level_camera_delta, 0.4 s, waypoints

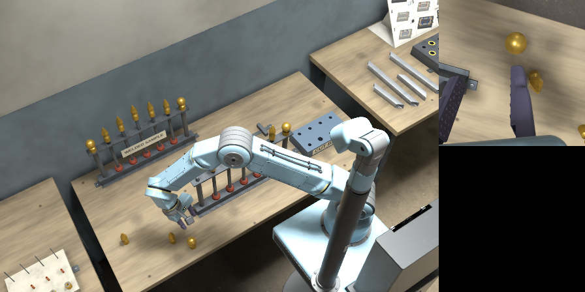R -203 1414 753, 32 93 -19, -53 0 -85, 49. Base. Camera 1562, -4 79 61, 100 6 0

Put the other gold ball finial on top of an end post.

R493555467 B500500500
